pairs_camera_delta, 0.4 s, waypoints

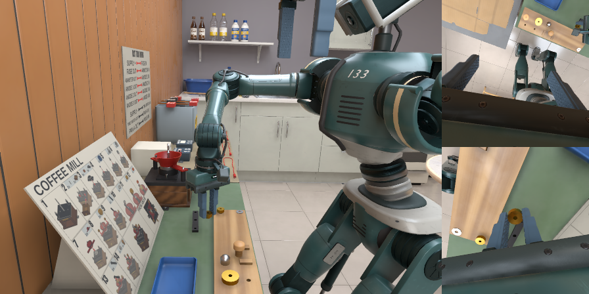R -35 173 807, -2 97 26, -77 15 -62, 22. L 112 -140 429, -3 96 27, -16 -27 95, 110. Base. Camera 1224, 3 -96 -26

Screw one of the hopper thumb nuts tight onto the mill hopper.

R: position x=-52 y=-78 z=+90 rotation rx=+1.0 ry=-24.7 rz=-6.9 grip=-22 | L: position x=+0 y=+0 z=+0
